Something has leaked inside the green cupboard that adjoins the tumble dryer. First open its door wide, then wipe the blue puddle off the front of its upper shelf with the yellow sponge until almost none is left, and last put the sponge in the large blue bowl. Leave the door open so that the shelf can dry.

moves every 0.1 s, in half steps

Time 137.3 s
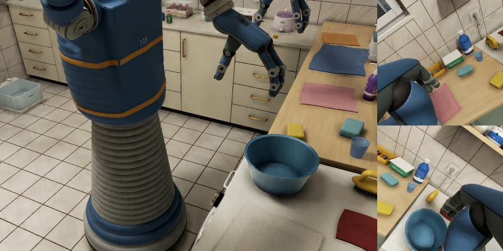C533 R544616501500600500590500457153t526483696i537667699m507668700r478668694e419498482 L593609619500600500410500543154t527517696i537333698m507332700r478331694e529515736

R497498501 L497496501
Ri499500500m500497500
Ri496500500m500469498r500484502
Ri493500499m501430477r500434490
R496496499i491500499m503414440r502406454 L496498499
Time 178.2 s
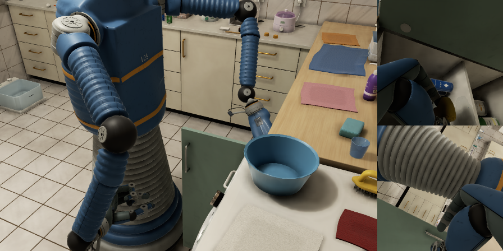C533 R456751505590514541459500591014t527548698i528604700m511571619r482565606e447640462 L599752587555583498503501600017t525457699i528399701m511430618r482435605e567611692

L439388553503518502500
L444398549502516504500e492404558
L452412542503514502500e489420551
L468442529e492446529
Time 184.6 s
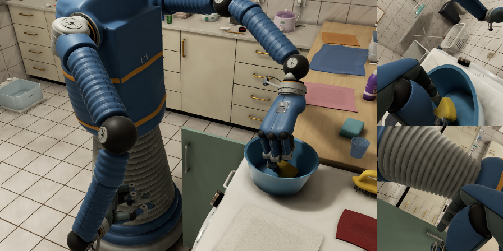C533 R456751505590514541459500591014t527548698i528604700m511571619r482565606e447639462 L574684482521596483561501579017t525457699i528399701m511430618r482435605e535584606

L497544505
L498520506
hold
hold
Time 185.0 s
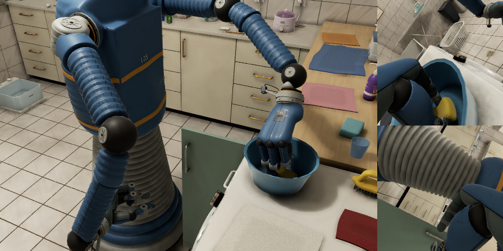C533 R456751505590514541459500591014t527548698i528604700m511571619r482565606e447639462 L574690482521596483561501579017t525457699i528399701m511430618r482435605e536587605

L497498505
hold
hold
Lt501496499i500502499r500500501
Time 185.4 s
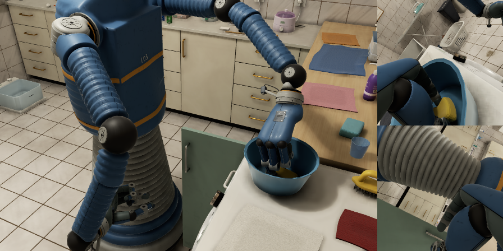C533 R456751505590514541459500591014t527548698i528604700m511571619r482565606e447639462 L574690482521596483561501579017t525457699i528399701m511430618r482435605e536587605

Lt501504500i499492500
Lt501514499i499485499m500500501r500500502
Lt501515499i499485498
Lt501513499i499484498
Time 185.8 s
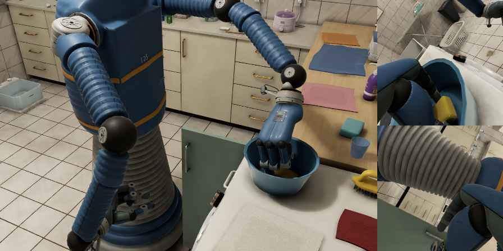C533 R456751505590514541459500591014t527548698i528604700m511571619r482565606e447639462 L574690482521596483561501579036t526469698i527385700m511430619r482435606e536587605

hold
Lt500502500i499495500
hold
L498486506i500502500
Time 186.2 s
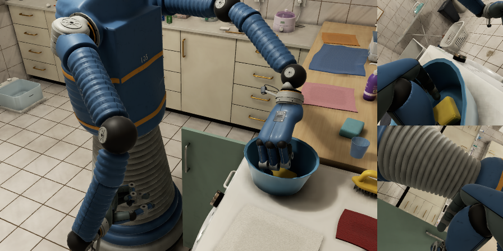C533 R456751505590514541459500591014t527548698i528604700m511571619r482565606e447639462 L574690482521596483561501579047t527475698i526375699m511430619r482435607e536587605

L497468505t500499500
L495440507i500501500
L494414508
L493392510
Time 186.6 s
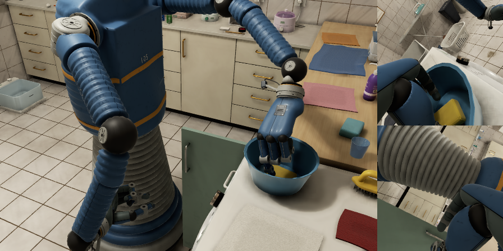C533 R456751505590514541459500591014t527548698i528604700m511571619r482565606e447639462 L574682482522596482561501580045t526474698i526376699m511430619r482435607e536581607

L494378513
L494376523502500501500
L496384538
L497400561
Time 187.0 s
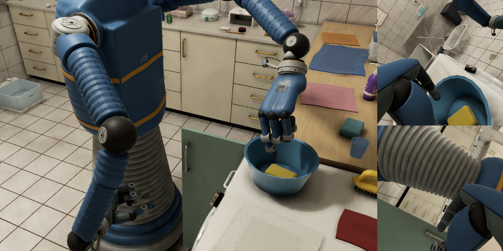C533 R456751505590514541459500591014t527548698i528604700m511571619r482565606e447639462 L573662484522596483560500580045t526474698i526376699m511430619r482435607e535566611

L498416584e509418557
L501432605
L499442621
L500450624
